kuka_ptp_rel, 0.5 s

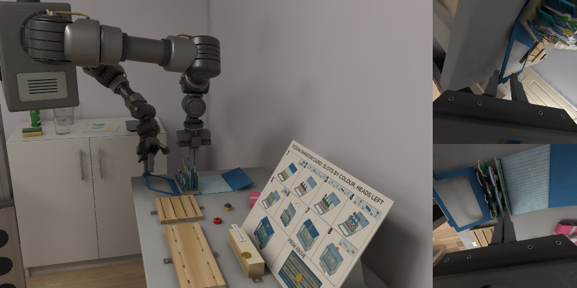R joints 84 10 -114 86 -65 -4 89, 511 -100 102, 0 0 -100, 98 -22 0, 2. L joints 61 29 -110 86 -23 25 -32, 397 45 44, -28 -78 -56, 20 -61 76, 24. Torso joints 874. Base. Camera -68 -1323 602, 46 84 -30, 88 -48 1

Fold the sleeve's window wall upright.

R: GRIP(0.0)
L: PTP_REL {A1 -0.40, A2 0.80, A3 5.04, A4 0.46, A5 -3.66, A6 -0.53, A7 15.97}
L: GRIP(24.2)
